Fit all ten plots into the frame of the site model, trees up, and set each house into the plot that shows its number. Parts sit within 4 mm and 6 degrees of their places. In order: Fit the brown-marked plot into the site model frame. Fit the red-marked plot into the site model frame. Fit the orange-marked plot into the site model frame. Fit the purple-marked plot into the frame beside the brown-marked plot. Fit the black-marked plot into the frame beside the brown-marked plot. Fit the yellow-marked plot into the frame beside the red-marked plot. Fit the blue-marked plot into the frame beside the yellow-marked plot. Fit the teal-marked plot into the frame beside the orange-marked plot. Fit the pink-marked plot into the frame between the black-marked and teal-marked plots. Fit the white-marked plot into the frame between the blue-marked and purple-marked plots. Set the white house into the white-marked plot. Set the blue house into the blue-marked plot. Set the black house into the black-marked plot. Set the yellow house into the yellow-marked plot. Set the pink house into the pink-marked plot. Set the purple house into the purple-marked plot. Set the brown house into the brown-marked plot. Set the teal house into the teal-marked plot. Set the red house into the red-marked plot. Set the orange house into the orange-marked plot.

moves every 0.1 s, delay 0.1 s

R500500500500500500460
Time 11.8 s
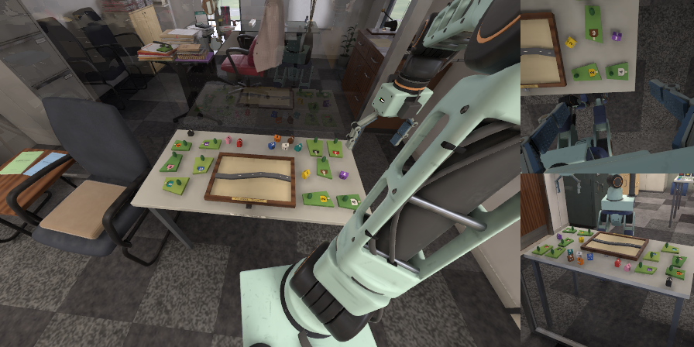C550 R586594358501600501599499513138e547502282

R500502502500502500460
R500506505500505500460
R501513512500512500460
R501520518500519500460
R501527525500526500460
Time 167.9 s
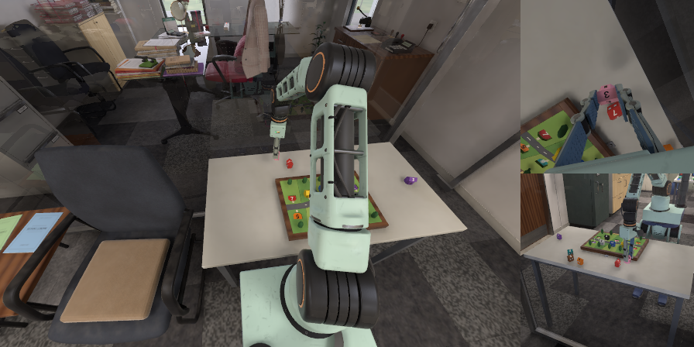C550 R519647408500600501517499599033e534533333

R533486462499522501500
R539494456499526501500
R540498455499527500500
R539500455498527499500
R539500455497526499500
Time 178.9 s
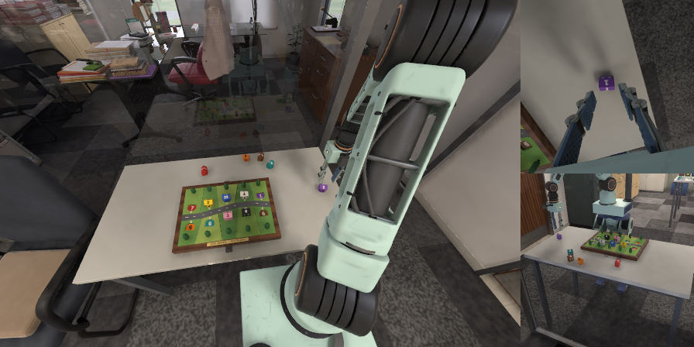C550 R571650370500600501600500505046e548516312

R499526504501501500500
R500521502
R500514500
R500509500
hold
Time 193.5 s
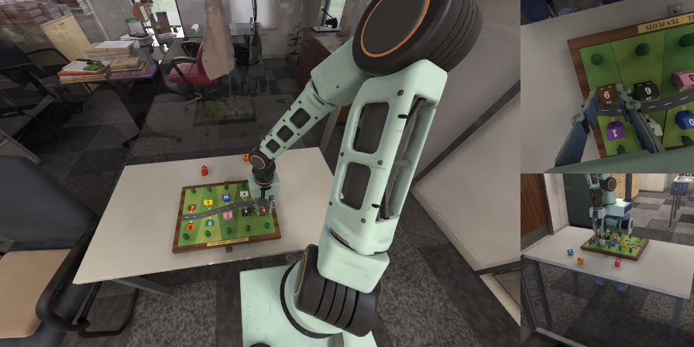C550 R503657337501600498402500479033e542514313

hold
hold
R500501500500500499513
hold
hold
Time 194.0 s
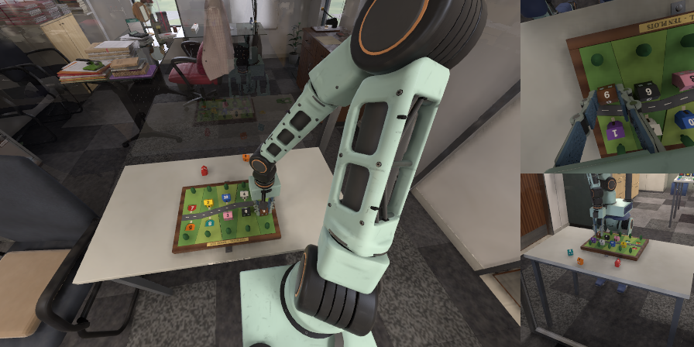C550 R502658337501600500402500479039e540513311

hold
hold
hold
R500495501
R500488501
R501479500
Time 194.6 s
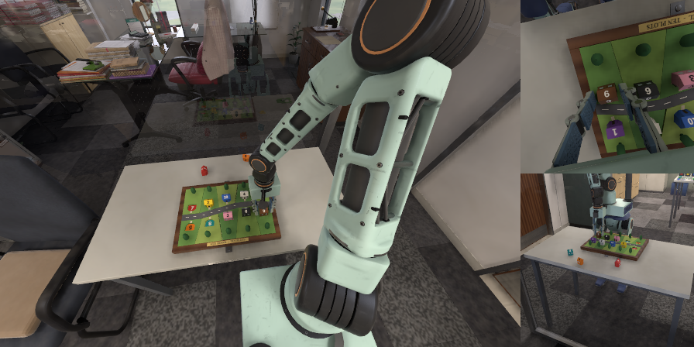C550 R503656337501600500402501479046e540513310

R500473501500502500500
R501475508500509500500
R502482518500519500500
R504490529500530500500
R505496536500538500500
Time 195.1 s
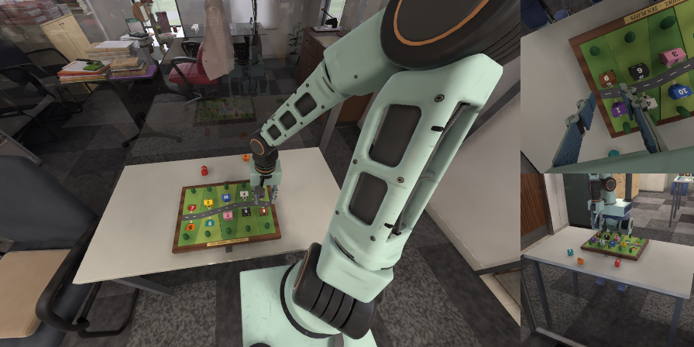C550 R503645341501600500400501494046e542508301

R505500540500543500500
R506501542501545500500
R506502543501545500500
R507502543501545500500
R507503544501545499500
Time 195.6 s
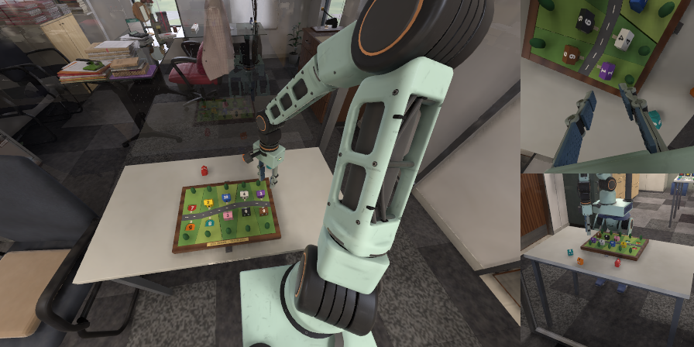C550 R506644363500600500427500568046e540513310

R507502543501545499500
R507502543501545500500
R507502544501545500500
R507502542501544500500
R507502540501541499500
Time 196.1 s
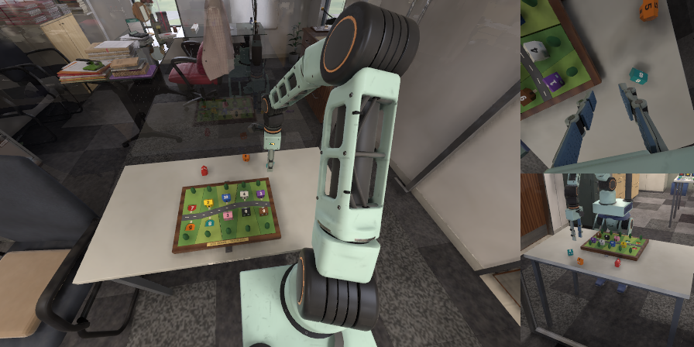C550 R510646389500600500513500599046e535521322

R507502533501535499500
R505502526501528500500
R503500518501519500500
R502500511501511500500
R501500505501505500500
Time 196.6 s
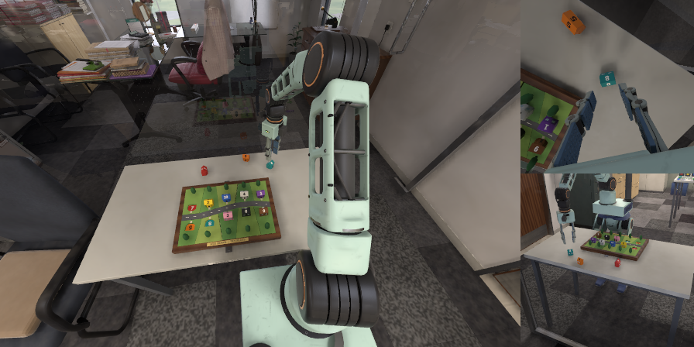C550 R513646404500600500562500579046e531530331

hold
hold
hold
R499506501
R497512502
R495521503
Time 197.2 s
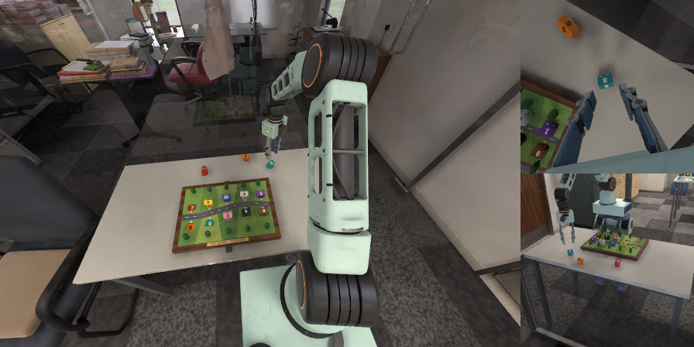C550 R513647405500600501564499577046e530530332

R495526503
R497527502
R500521501500500500500
R500514500
R500509500
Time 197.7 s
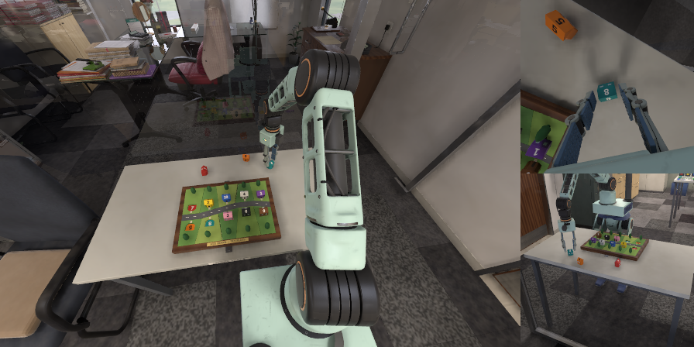C550 R511659406500600501564499577046e529537337

R500504500
hold
R500500500
hold
R500500500500500500478
hold
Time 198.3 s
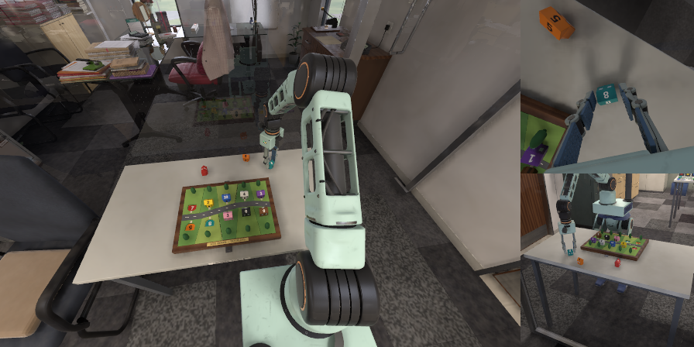C550 R511662406500600501564499577046e529539338

hold
hold
hold
hold
R500499500
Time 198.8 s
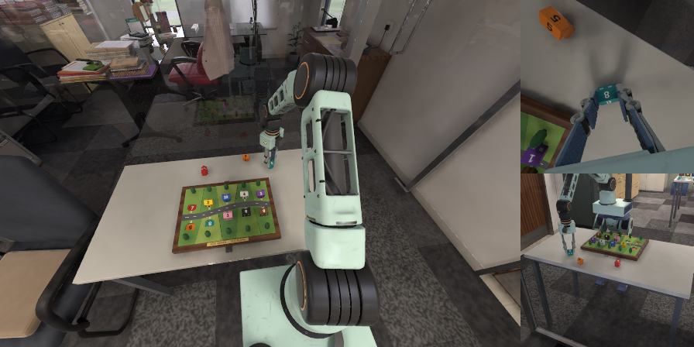C550 R511662406500600501564499577033e529539338

R500494501
R500487501
R500475501
R499464499500499500500
R495460492499493500500
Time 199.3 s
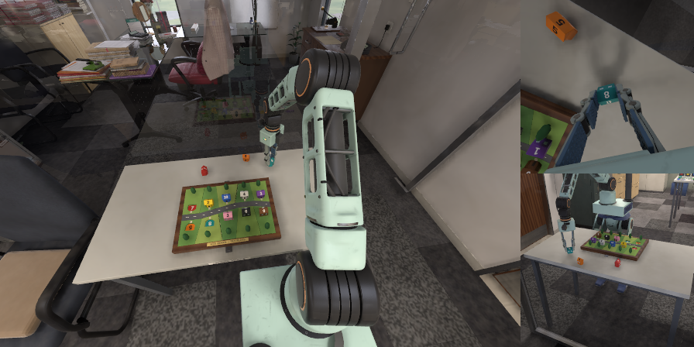C550 R511656406500600501564499577033e529536336

R488463484499486500500
R478474473499477500500
R470486463499469500500
R467494459500464500500
R466498458500463500500
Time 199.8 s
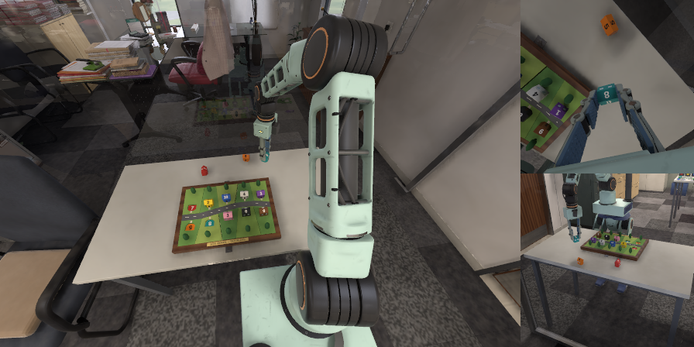C550 R502640395500600501534500594033e528523325

R466500457499463500500
R466500458498464501500
R466500457498463501500
R467500457498463500500
R466500457497464501500
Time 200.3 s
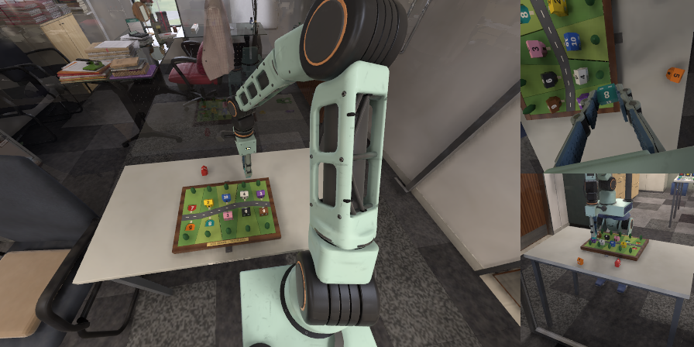C550 R483639371500600500464500593033e526516316

R466500457495464501500
R468500458495464501500
R467500458495463502500e496504505
R467500457495463503500
R468501458495464503500
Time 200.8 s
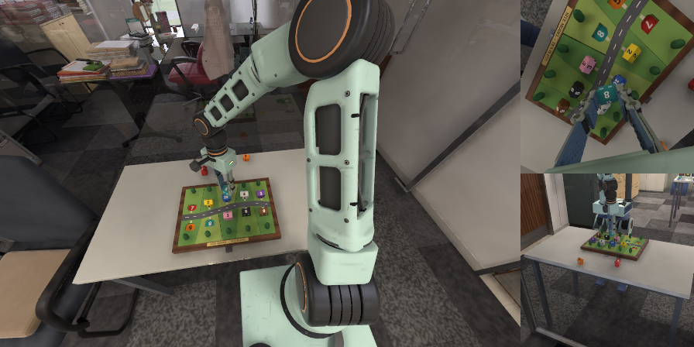C550 R465639347501600493412504547033e522515315

R470505461496466503500
R473511466496471504500
R481520476496480503500
R490526487497489502500
R496521496498496501500
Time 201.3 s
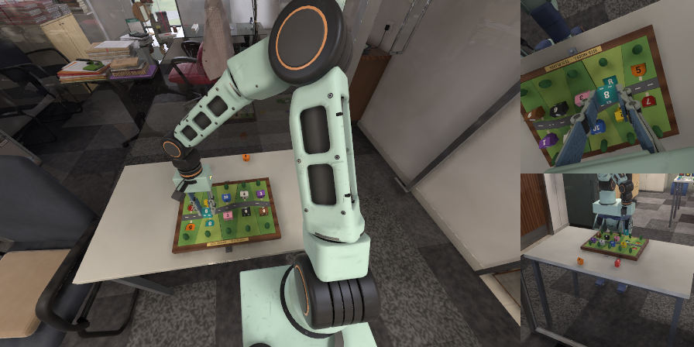C550 R450645328502599487400501491033e516521321

R500513499
R500506500
R500502500500500500500
hold
hold
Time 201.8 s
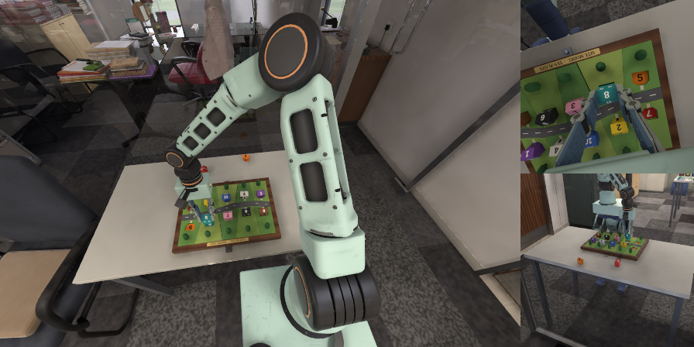C550 R449651326502599485401500487033e513525325

R501506501
R501511501501500501500
R500511500
R500507500
R500505501
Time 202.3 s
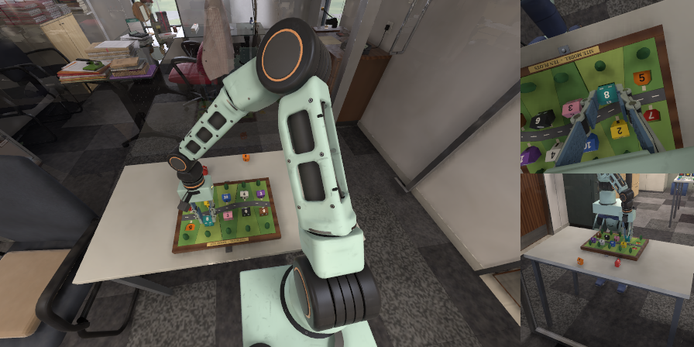C550 R449655326501599486401500487033e512527326

R500503501
R500501502501500500500
R500501502502500500500
R500502500507500500500
R501503499511500501500
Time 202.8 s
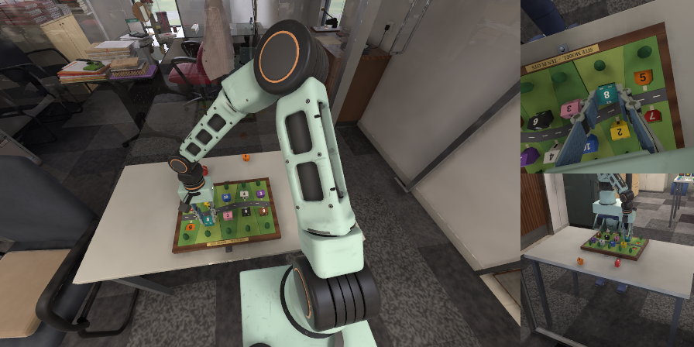C550 R449657327501599488401500487033e511527326

R501503499511500501500
R500503499506500501500
R500502500503500501500
hold
hold
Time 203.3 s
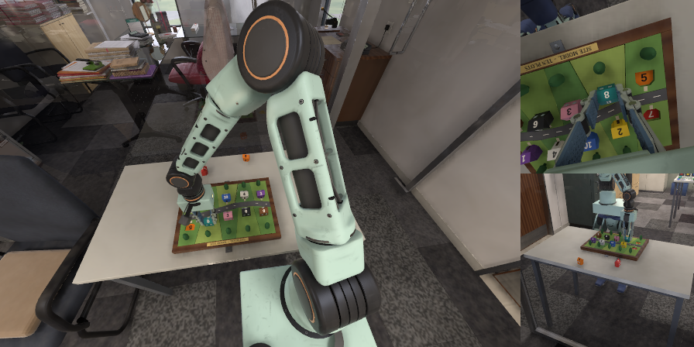C550 R449658325499600501401499487033e506521318

R500501501500500499513
hold
hold
R500499500
hold
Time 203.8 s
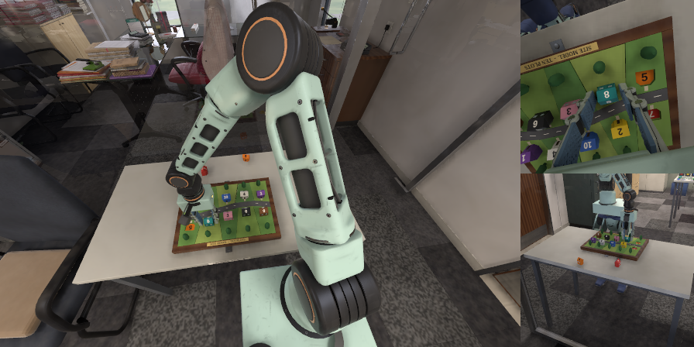C550 R449658326500600501401500487046e506522318

R500500500
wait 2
R500495500
R500488501
R500479501
R500473502500501500500
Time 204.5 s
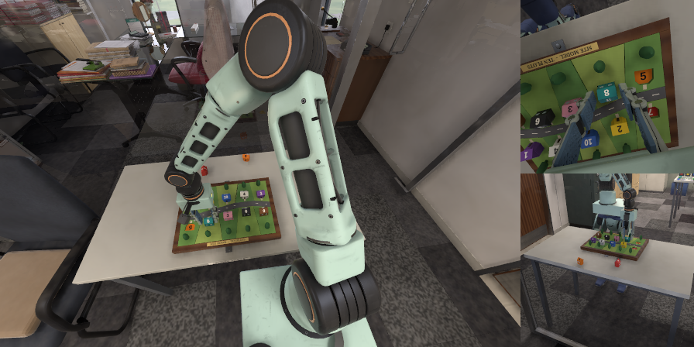C550 R449655326500600501401500487046e507520317

R497474509500506500500
R495481519499512500500
R491491532499520500500
R489497542500527500500
R487501548500531500500
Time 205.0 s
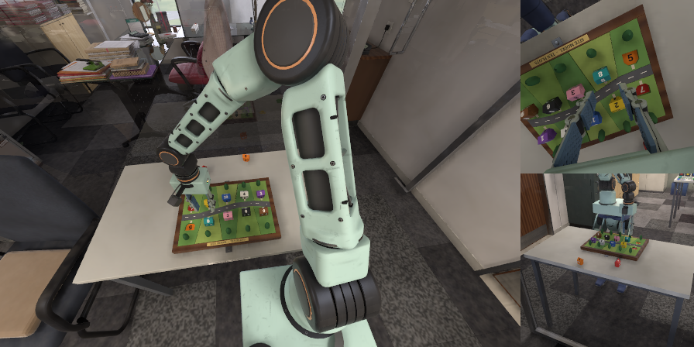C550 R447644334500600501400500506046e511518315

R487502552500533500500
R486503553500534500500
R486503553501533500500
R486503553501533501500
R486503553501533501500
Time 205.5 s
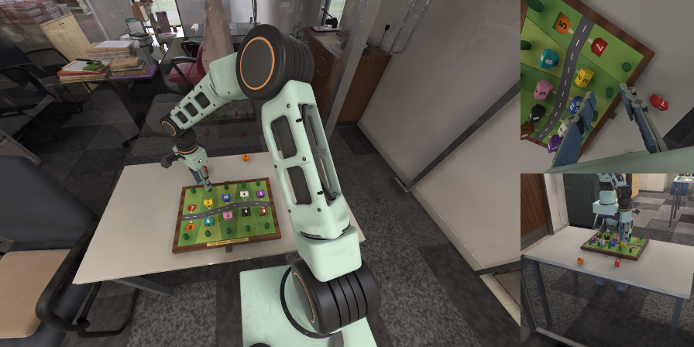C550 R440645362500600500422500563046e504529325

R487502551501531500500
R488502546501529500500
R490502538501524500500
R493502530501518500500
R495501520502512501500
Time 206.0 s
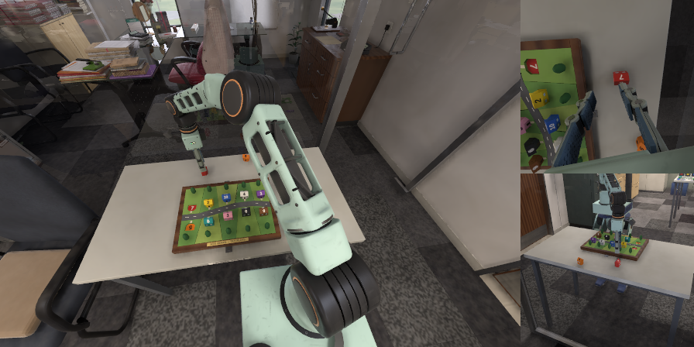C550 R433646388500600499469501595046e494546333

R497500513502508501500
R498499506
hold
R500500500500500500500
hold
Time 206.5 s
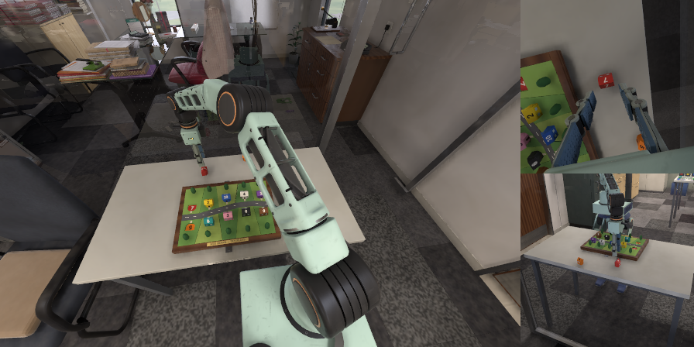C550 R432646395499600501482499598046e491550335

hold
R498505500
R496512500
R494521500
R494527499
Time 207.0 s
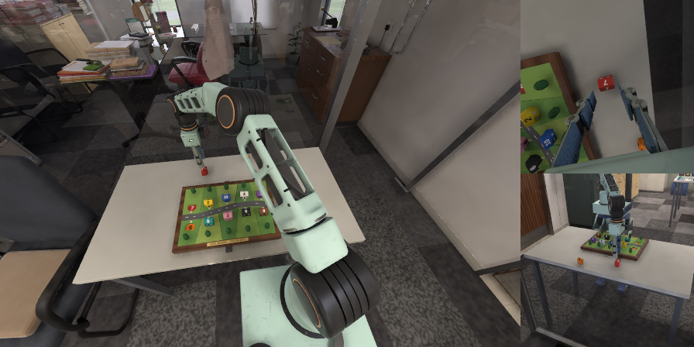C550 R430650395499600500482500598046e490552335

R496526499
R498521500
R500514500
R500508500
R500504500
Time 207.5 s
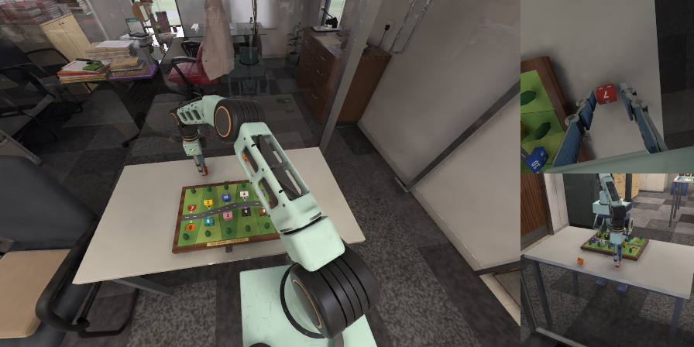C550 R429661394499600500482500598046e488559337

hold
hold
hold
R500500500500500499478
hold
hold
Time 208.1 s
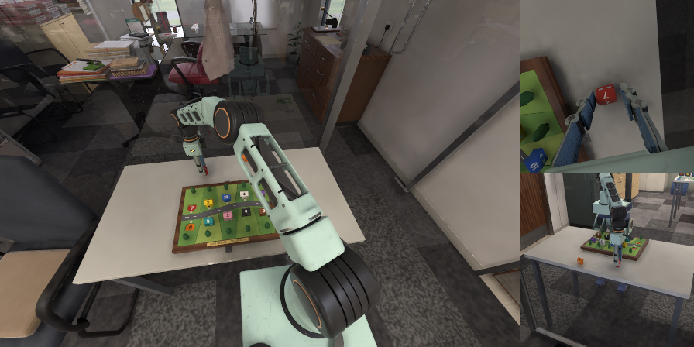C550 R429662394500600500482500598046e487560337

R501500500
hold
hold
R500496500
R500490501
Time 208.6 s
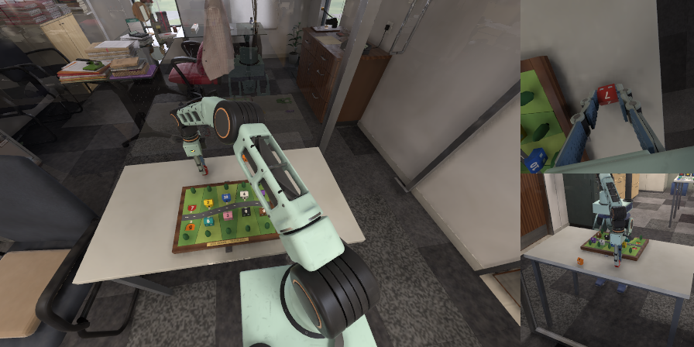C550 R429662394500600500482500598033e487560337

R499479501
R499465500
R500459492500506500500
R500462481499517500500
R499471469499528500500
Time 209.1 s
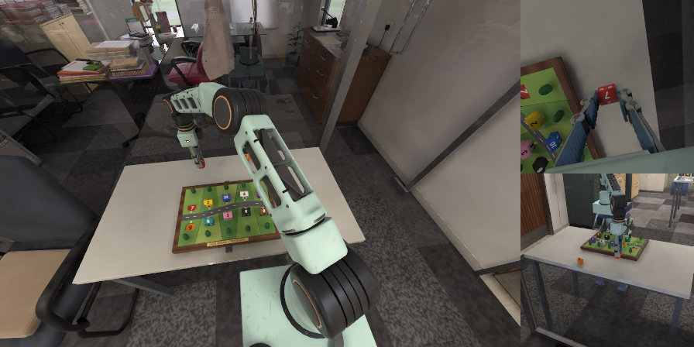C550 R429646392500600501489499599033e489552334

R498483459500538500500
R498493453501543500500
R498498452501545500500
R499499452502545501500
R499500452504545502500
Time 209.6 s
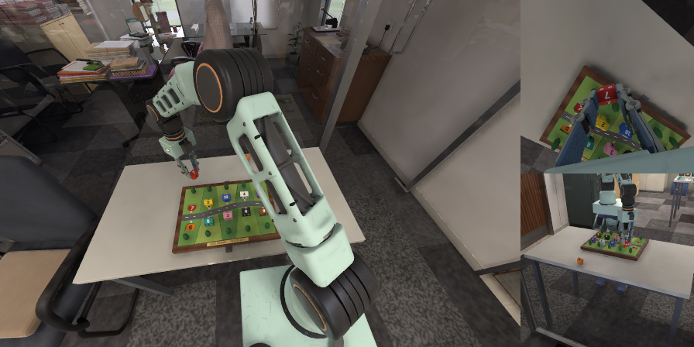C550 R428639368499600503561498579033e489531319

R500501453505544502500
R499505453505543503500
R499513462504535504500
R500523474504524503500
R500525486503514502500
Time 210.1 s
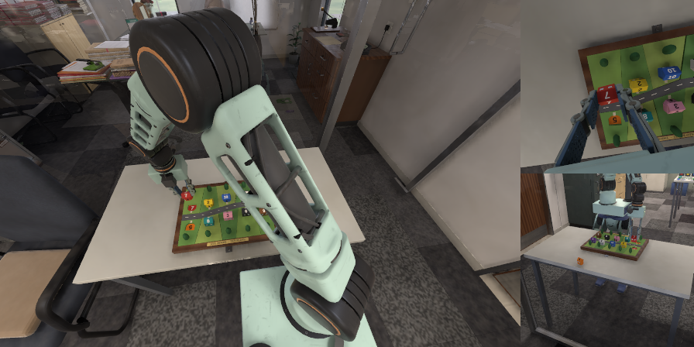C550 R427643345497599513598500517033e485518298

R500520494
R500511499501501500500
hold
R500501500
hold
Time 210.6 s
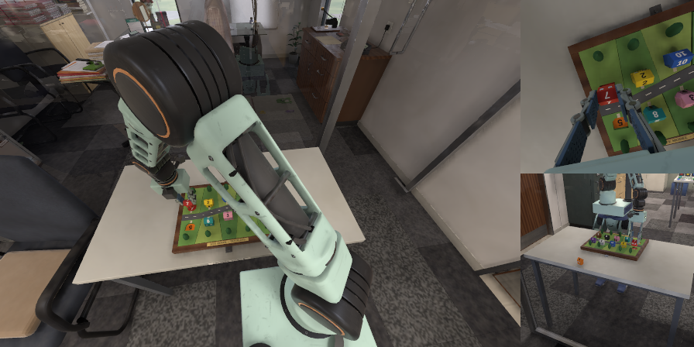C550 R427651342498599516600501509033e480520295

hold
R499506501
R499511501
R500511501
R500507500
R500505500
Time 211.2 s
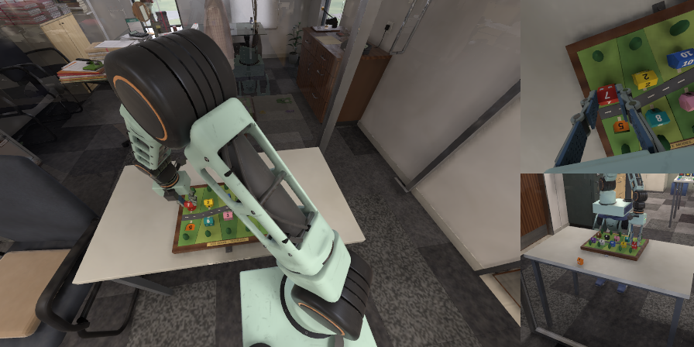C550 R427654343498599516600501509033e478522296

R500503499
R500501498499500500500
R500501497497500500500
R500502500493500500500
R499502503489500500500e509510528
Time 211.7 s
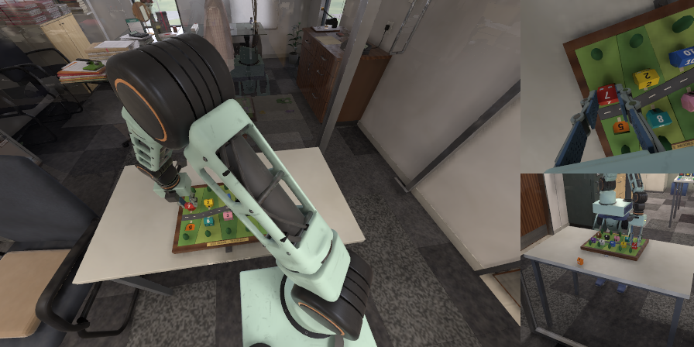C550 R427656342498599514600501509033e478523297

R499503504490500500500
R499503503493500500500
R499502501
R499501501
hold
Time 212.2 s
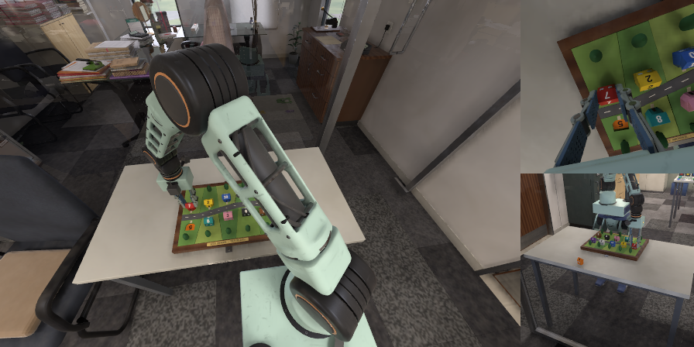C550 R427657343499600500600501509033e481527307

hold
R499501500500500500513
hold
hold
hold
hold
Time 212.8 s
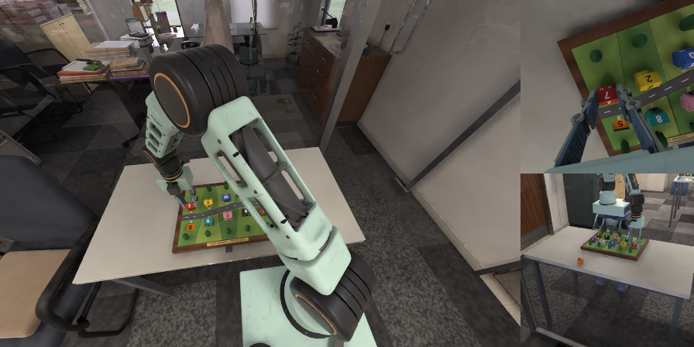C550 R427657344499600500600501509033e480528307

hold
hold
hold
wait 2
R500495501
R500488501
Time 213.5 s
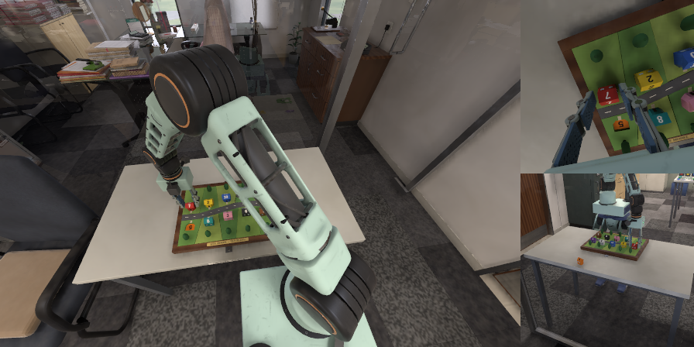C550 R427657343499600500600501509046e481528307

R500479500
R501472502
R507474510501501500500
R515480521501503500500
R526489535500504500500
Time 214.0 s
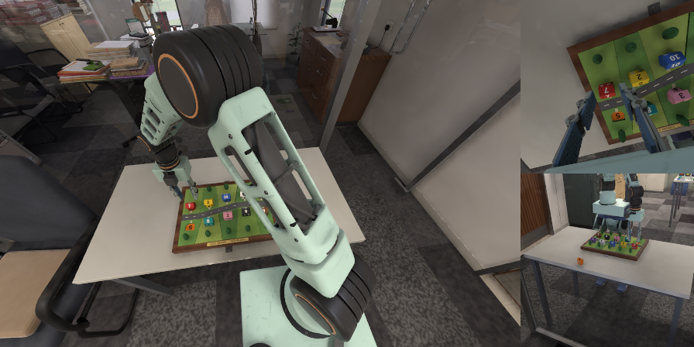C550 R429645347498600501600501508046e485522304

R534497546500504500500
R538502552500505500500
R539503553500506499500
R540503554501506499500
R539503554501505500500
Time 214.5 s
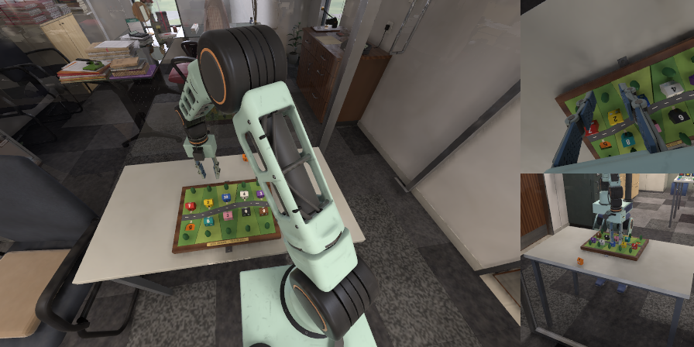C550 R449644373499600501600501498046e493524314

R539502553500505500500
R539502553500506500500
R538503552501505500500
R536503549501505500500
R530502541501504500500
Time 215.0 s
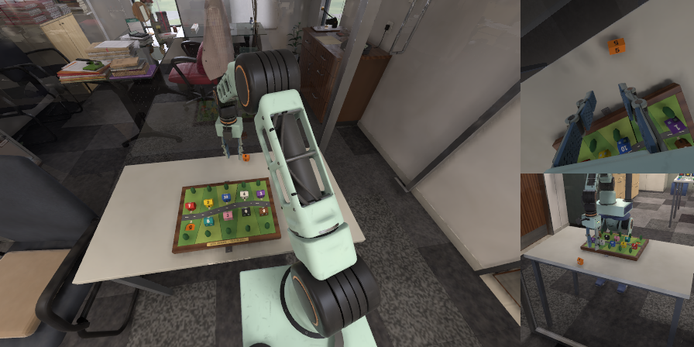C550 R470645403499600501599501488046e501534329

R524501532501503500500
R516501522501502500500
R509501513501502500500
R504500506
hold
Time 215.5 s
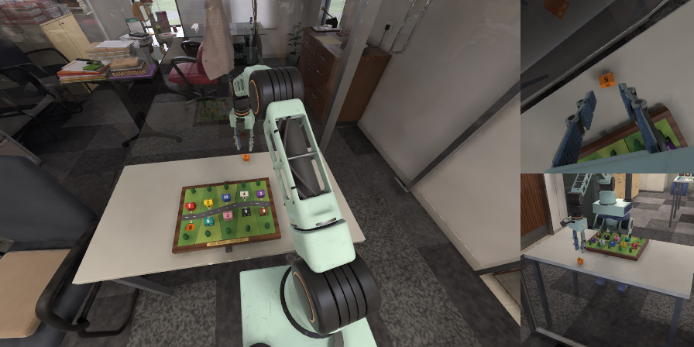C550 R480646416499600501599501483046e506544337

hold
hold
R500506502
R500512504
R500521506
R500526506
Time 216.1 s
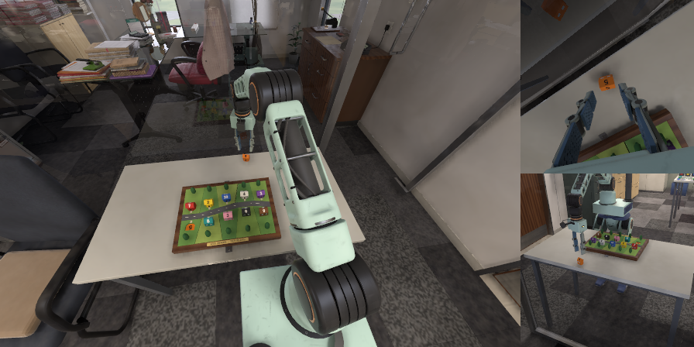C550 R480648417499600502599501483046e506546338

R500527503
R500522501
R500515500
R500509500
R500503500
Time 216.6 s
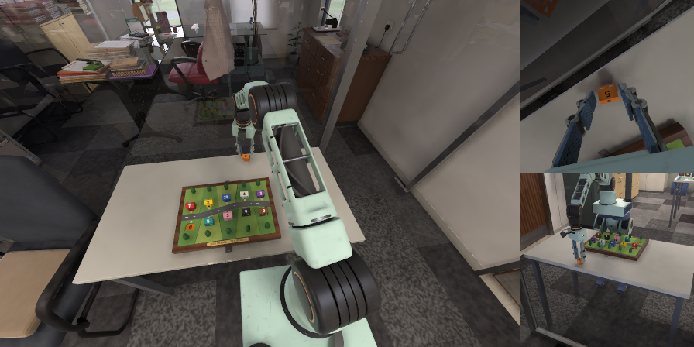C550 R480661419499600502599501483046e505553342

R500501500
hold
hold
R500500500500500499478
hold
hold
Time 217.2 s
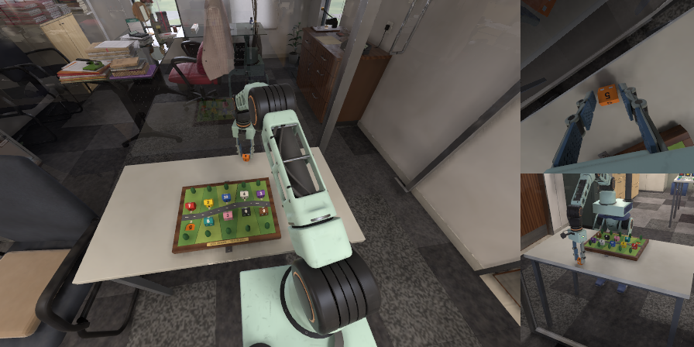C550 R480662419499600502599501483046e505554342

hold
hold
hold
R500497500
R500491500
